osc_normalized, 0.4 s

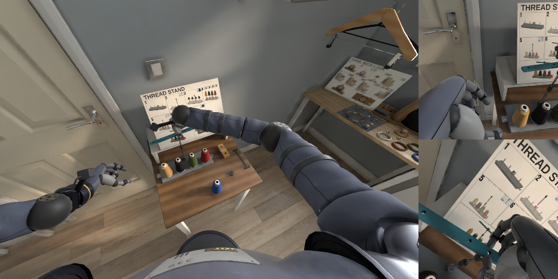R 597 100 248, -1 0 -100, 93 36 0, 6, tips 18 32 106, 19 61 108, 7 45 63, -10 43 56, -22 42 51. L 391 287 270, 28 -50 -82, -87 -50 1, 27, tips 15 -18 124, 15 -76 125, 6 -43 74, -10 -40 66, -21 -40 59. Base. Camera 127 -6 766, 63 -7 -77, -10 -99 0

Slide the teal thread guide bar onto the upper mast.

[0.000, 0.003, -0.006, 0.000, 0.000, 0.000, 1.00, 0.006, -0.004, -0.001, 0.000, 0.000, 0.000, 0.000, 0.000, 0.000, 0.000, 0.000, 0.000, 0.000, 0.000, 0.000, 0.000, 0.000, 0.000, 0.000, 0.000, 0.000, 0.44, 0.000, 0.000, 0.000, 0.000, 0.000, 0.000, 0.000, 0.000, 0.000, 0.000, 0.000, 0.000, 0.000, 0.000, 0.000, 0.000, 0.000, 0.000]
